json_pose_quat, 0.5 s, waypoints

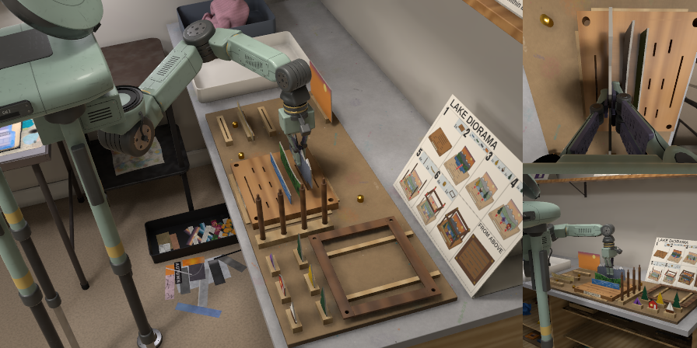R 644 -168 110, -1 -6 -100, -99 14 0, 2. Base. Camera 117 -1370 1126, 25 73 -63, 92 -39 -9
{"arm": {"position": [0.644, -0.168, 0.110], "rotation": [0.023, 0.656, -0.754, 0.019], "gripper": 0.002}, "base": [0.000, 0.000, 0.000]}

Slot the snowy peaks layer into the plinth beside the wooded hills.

{"arm": {"position": [0.643, -0.166, 0.095], "rotation": [0.023, 0.656, -0.754, 0.018], "gripper": 0.000}}
